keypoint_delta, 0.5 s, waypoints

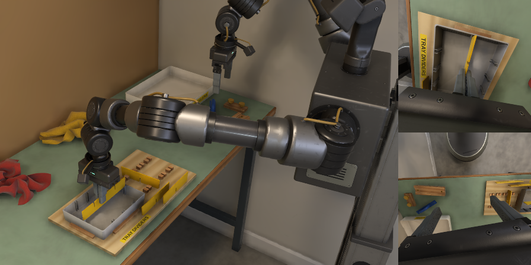R 117 682 1363, 0 100 0, -34 0 -94, 110. L -228 911 1031, 0 100 0, -86 0 51, 2. Camera 990, 3 54 84, 100 -6 0

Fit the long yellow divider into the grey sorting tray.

R500500500 L501514500503500498495500503
